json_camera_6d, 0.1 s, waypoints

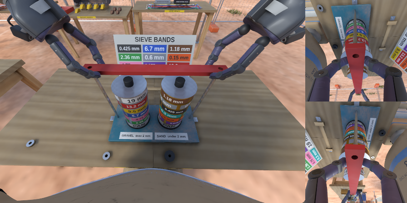R 155 -81 262, -44 54 72, -1 80 -60, 26, tips 0 -25 145, 0 17 146. L -144 -88 268, 44 54 71, 2 -80 60, 26, tips 0 22 146, 0 -21 146. Base. Camera 453, 0 -60 -80
{"right": {"position": [0.155, -0.081, 0.262], "rotation": [0.896, 0.273, 0.350, -0.009, 0.799, -0.601], "gripper": 0.026, "thumb": [0.000, -0.025, 0.145], "index": [0.000, 0.017, 0.146]}, "left": {"position": [-0.144, -0.088, 0.268], "rotation": [-0.898, 0.250, 0.362, 0.018, -0.801, 0.598], "gripper": 0.026, "thumb": [0.000, 0.022, 0.146], "index": [0.000, -0.021, 0.146]}, "base": [0.000, 0.000, 0.000]}

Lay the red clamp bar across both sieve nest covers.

{"right": {"position": [0.156, -0.072, 0.274], "rotation": [0.899, 0.263, 0.349, -0.002, 0.802, -0.598], "gripper": 0.011, "thumb": [0.000, -0.003, 0.137], "index": [0.000, -0.011, 0.132]}, "left": {"position": [-0.144, -0.079, 0.280], "rotation": [-0.898, 0.251, 0.361, 0.017, -0.801, 0.599], "gripper": 0.011, "thumb": [0.000, 0.000, 0.137], "index": [0.000, 0.011, 0.131]}, "base": [0.000, 0.001, 0.000]}
